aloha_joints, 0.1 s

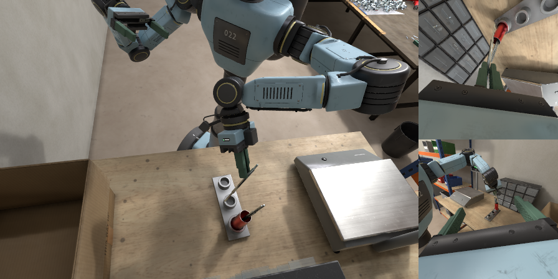R joints 29 34 6 131 -69 73 -38, 339 -142 386, 14 99 -7, 94 -11 31, 110. L joints 116 40 -117 116 -110 101 -16, 471 289 240, 38 57 -73, -91 7 -41, 7. Torso joints 363. Camera 764 338 759, -50 -28 -82, -57 82 7
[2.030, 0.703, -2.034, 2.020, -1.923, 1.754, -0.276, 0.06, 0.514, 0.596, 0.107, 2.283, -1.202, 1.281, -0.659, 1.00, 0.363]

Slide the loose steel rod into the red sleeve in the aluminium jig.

[2.088, 0.730, -2.085, 2.049, -1.927, 1.730, -0.448, 0.00, 0.514, 0.596, 0.108, 2.283, -1.201, 1.281, -0.658, 1.00, 0.363]
